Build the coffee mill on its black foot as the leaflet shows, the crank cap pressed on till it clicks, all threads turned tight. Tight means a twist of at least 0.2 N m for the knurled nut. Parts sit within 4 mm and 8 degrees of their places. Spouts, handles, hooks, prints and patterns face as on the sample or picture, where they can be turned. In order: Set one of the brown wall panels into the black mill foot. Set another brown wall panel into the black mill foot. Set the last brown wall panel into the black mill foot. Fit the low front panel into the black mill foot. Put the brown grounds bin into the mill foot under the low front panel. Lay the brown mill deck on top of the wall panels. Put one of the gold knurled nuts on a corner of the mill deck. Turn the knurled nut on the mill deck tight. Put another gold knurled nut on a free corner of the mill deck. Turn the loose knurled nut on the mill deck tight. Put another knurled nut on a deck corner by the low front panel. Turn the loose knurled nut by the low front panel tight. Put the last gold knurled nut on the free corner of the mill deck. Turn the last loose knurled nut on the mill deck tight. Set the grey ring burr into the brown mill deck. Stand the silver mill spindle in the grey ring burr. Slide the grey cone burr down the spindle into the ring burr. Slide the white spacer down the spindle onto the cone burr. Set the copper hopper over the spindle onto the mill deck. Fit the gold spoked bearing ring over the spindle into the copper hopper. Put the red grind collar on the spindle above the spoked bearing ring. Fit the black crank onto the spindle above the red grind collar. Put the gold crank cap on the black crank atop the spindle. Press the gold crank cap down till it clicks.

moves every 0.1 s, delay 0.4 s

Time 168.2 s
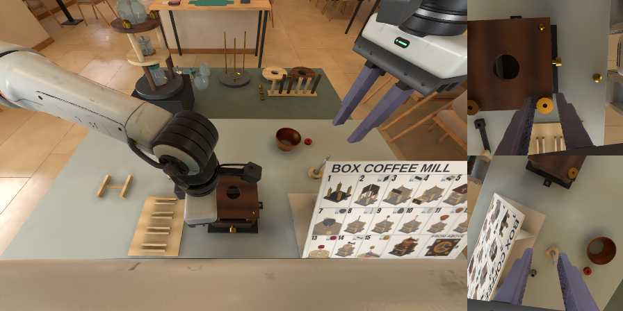C554 R557561310500600500473500596038e618496265 L486606283500600500527500404034e415521300 E500554

L500499500500445500500
L500499500500446500500
L500500500500446500500
L500501500500446500500
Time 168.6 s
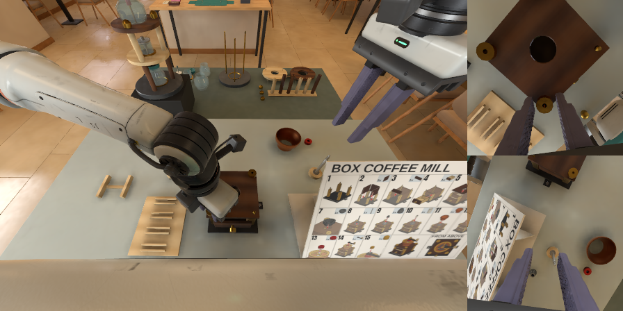C554 R557561310500600500473500596038e618496265 L486606283500600500590500456034e415520300 E500554

L500500500500446500500
L500500500500445500500e500497500
L500500500500445500500
L500500500500446500500
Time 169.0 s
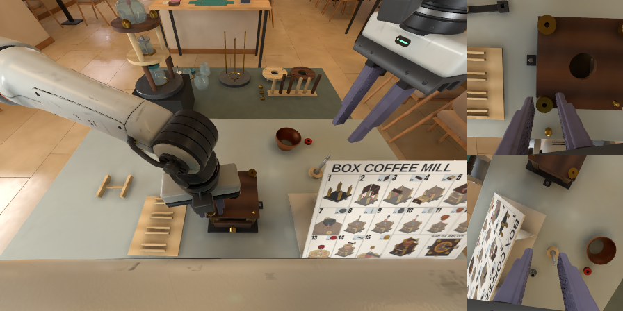C554 R557561310500600500473500596038e618496265 L486605283500600500593500537034e415519300 E500554

L500500500500446500500
L500500500500446500500e501495499
L500500500500446500500
L500500500500446500500
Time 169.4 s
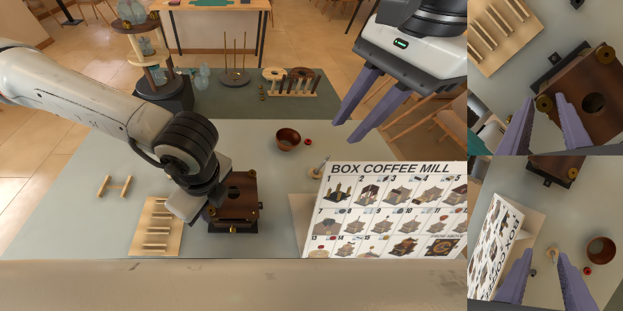C554 R557561310500600500473500596038e618497265 L486606283500600500535500594034e416519300 E500554

L500500500501445500500
L500500500501445500500
L500500500500446500500e500498500
L500500500500446500500
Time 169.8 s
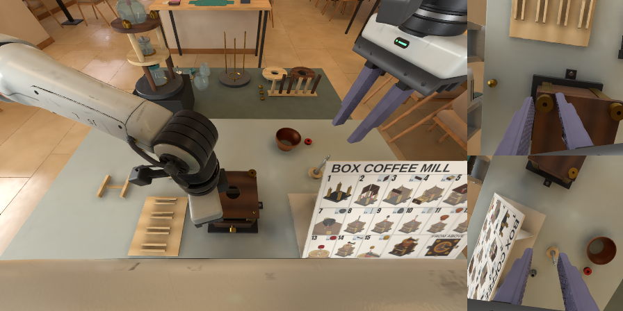C554 R557561310500600500473500596038e618497265 L486606283500600500454500589034e416518300 E500554

L500500500500446500500
L500500500500446500500e502495499
L500500500500445500500
L500500500500445500466
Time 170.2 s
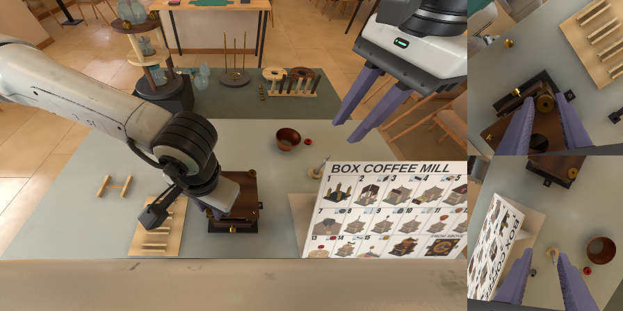C554 R557561310500600500473500596038e618497265 L486606283500600500403500525034e416518300 E500554

L500500500500446500500
L500500500500450500500
L500500500500469500500
L501500500500489500500
